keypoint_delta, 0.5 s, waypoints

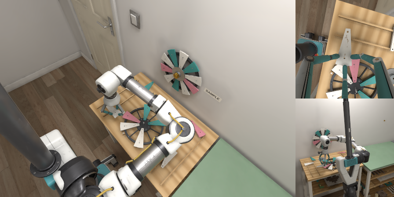R -185 779 428, -6 100 7, 89 2 45, 37, tips 0 -25 197, 20 16 198, -20 12 198. Camera 867, 0 83 56, 100 -1 0

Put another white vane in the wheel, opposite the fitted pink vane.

R683503433524501492496500482t500534487i456471477m543475478
